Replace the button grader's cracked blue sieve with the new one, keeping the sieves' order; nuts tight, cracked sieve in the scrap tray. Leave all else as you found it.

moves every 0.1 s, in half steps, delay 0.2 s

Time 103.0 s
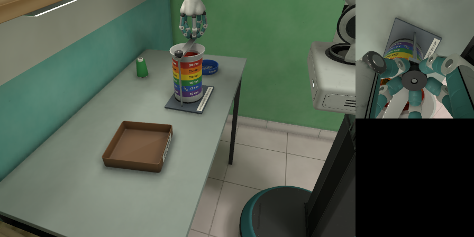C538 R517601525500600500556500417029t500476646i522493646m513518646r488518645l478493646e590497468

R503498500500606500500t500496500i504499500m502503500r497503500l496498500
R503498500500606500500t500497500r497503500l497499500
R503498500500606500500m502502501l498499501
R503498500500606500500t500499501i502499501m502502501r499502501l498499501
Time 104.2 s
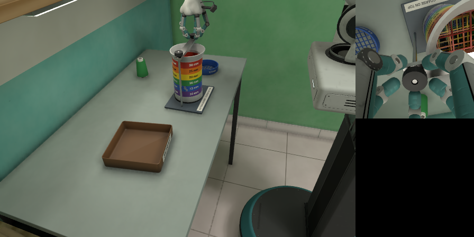C538 R517601525500600500400500508042t500471647i527491646m516523646r483524647l473491647e590497468

R501500499500606500500
R503498500500604500500
R503498500500604500500
R503498500500606500500
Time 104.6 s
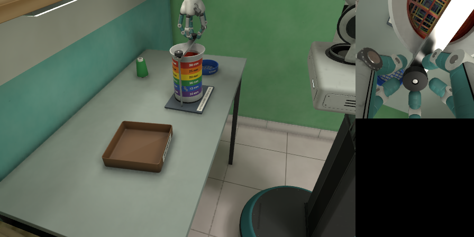C538 R517601525500600500437500577042t500471647i528491646m516523646r483524647l473491647e590497468

R503498500500606500500
R503498500500604500500
R503498500500604500500
R503498500500606500500
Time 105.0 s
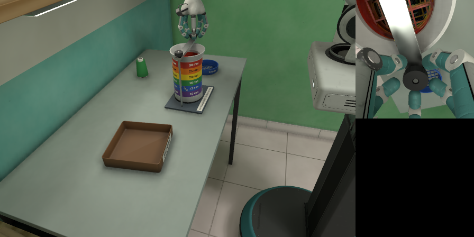C538 R517601525500600500511500599042t500471647i528491646m516523646r483524647l473491647e590497468

R503498500501606501500
R501498499501606501500
R503498497500604500500
R503498500500604500500
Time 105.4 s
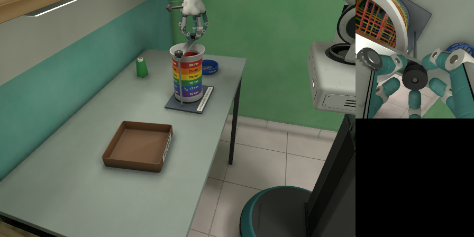C538 R517601525500600500579500562042t500471647i528491646m516523646r483524647l473491647e590497468

R503498500500606500500
R503498500500606500500
R503498500500578500500
R503498500500534500500
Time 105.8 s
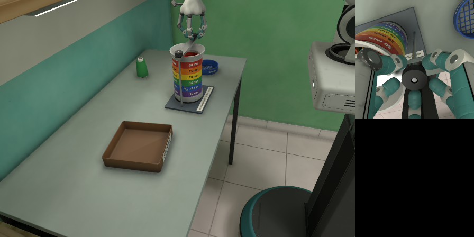C538 R517601525500600500597500477042t500471647i528491646m516523646r483524647l473491647e590497468

hold
hold
R501500499t500502500i499501500m500499500r501498500l502501500
Rt500505500i496501500m498497500r503496500l504502500
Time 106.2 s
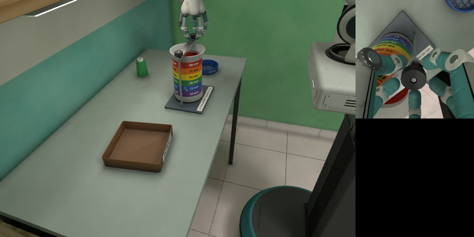C538 R517601525500600500589500454042t500471647i528491646m516523646r483524647l473491647e590497468

R501500499r503496500l504502500
R501498499501496501500t500505500i496501500m498497500r503496500l505501500
R501498499501494501500t500505500i496502500m498497500r503496500l505501500
R503498500500486500500t500505500i496502500m498497500r503496500l505501500
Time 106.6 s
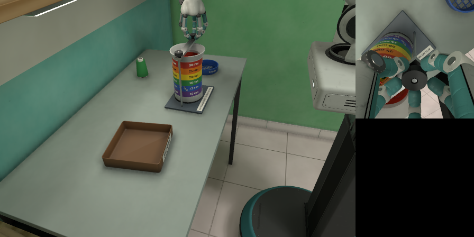C538 R516601525500600500589500455033t500476647i524492646m515520646r486520647l477493647e590497468

R503498500500450500500t500499500i496501500m498497500l503501500
R503498500500414500500t500504497i495501497m498497498r503496497l505502497
R503498500500398500500t500509495i491502495m495492495r507491494l510504494
R503498500500396500500t500512494i486504492m492489492r509488491l514505491
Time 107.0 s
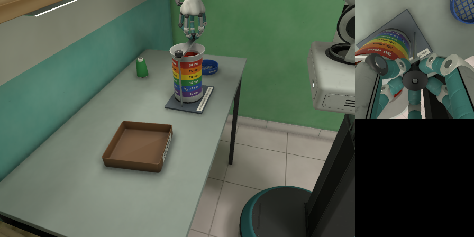C538 R516601525500600500598500480029t500477647i522493647m513518647r487517647l480493647e590497468

R503498500500394500500l513505493
R503496500500394500500m493489494
R501496499500394500500r508489493
R501496499500394500500
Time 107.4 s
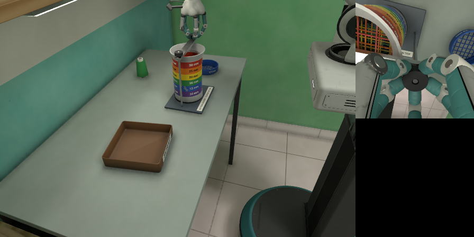C538 R517601525500600500577500564026t500479646i521494646m512518645r488516646l481493646e590497468

R501496499500394500500
R501496499500396500500
R501496499500396500500
R501496499500394500500
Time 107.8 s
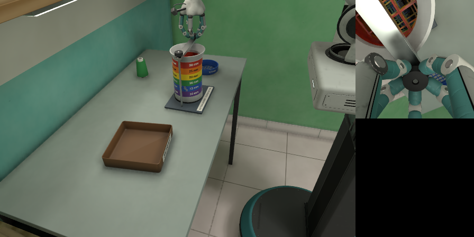C538 R517601525500600500518500598026t500479646i521494646m512518646r488517646l481494646e590497468

R501496499500394500500
R501496499500394500500
R503496497500394500500
R503496497500394500500
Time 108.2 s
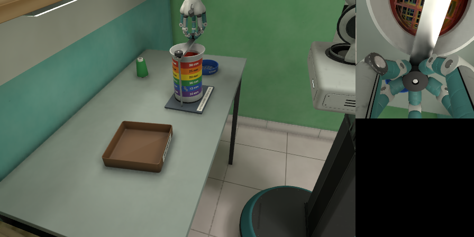C538 R517601525500600500434500576026t500479646i521494646m512518645r488516646l481494646e590497468

R501496496500394500500t500509496i487502493m494488493r508488493
R501496496500394500500
R503496497500396500500
R503496497500396500500
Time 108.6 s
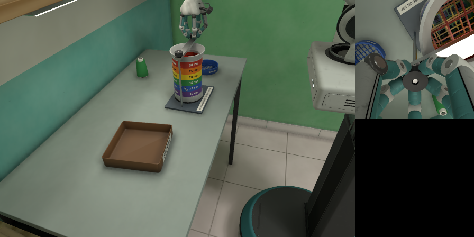C538 R516601525500600500401500516026t500479646i520494645m512518645r488516646l481494646e590497468

R503496497500394500500
R503496497500394500500
R504496496500394500500
R504496496500394500500
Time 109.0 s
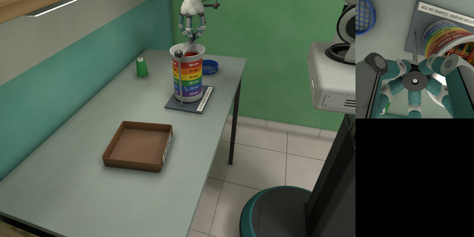C538 R516601525500600500420500440026t500479646i520494645m512518645r488516646l481493646e590497468

R504496498500394500500
R504496498500394500500m495488494l512506493
R504496498500394500500
R504496498500394500500
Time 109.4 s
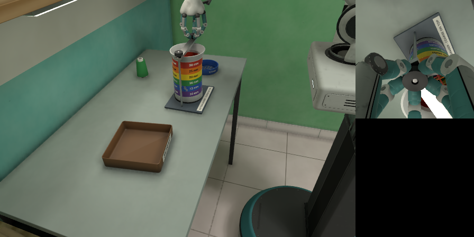C538 R516601525500600500487500401026t500478646i520494645m512517645r488516646l481493646e590497468

R504496498500396500500
R504496498500424500500
R504496498500464500500
hold
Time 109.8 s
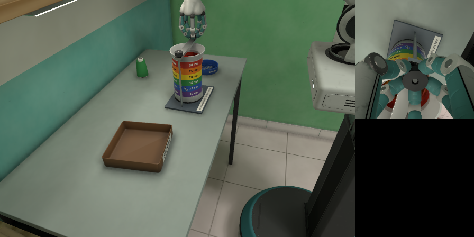C538 R516601525500600500563500422026t500478646i520493646m513517645r488516646l481493646e590497468

hold
Rm495489494r507490493
R503496500500502500500t500505498i494501497m497495497r504495497l506503497
R503496500500504500500t500499500i500500501m499500500r500500501l500500501
R504496501500508500500i501500500m500501500r499500500l499500500
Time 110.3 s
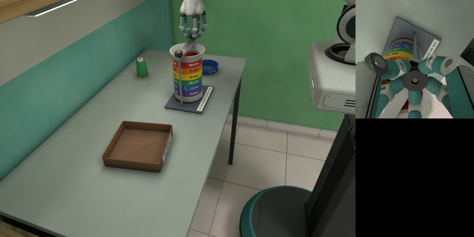C538 R516601525500600500566500425026t500478646i521493646m513517645r488516646l481493646e590497468

R504496501500518500500r499500500
R504498501500552500500t500500499i501500499m501500499r500500499l500500499
R504498501500588500500t500499499m501501499r500501499l499500499
R503498500500602500500t500495500i505498500m504504500r497505499l495498499
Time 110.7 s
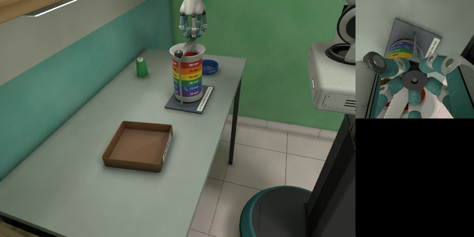C538 R516601525500600500557500418030t500476647i522493646m513518646r487518647l479493647e590497468

R503498500500604500500t500495500m503505501r495506499l493497499
R503498500500606500500i504499501r495505500l494497500
R501498499500606500500m501502501r498502501l497499501
R501498499500606500500m501501501
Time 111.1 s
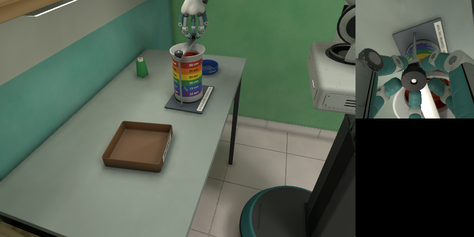C538 R517601525500600500474500403041t500471646i526491646m516522646r483523646l473491646e591497468

R501498499500604500500
R503498500500604500500i501500500
R503498500500606500500
R503498500500606500500
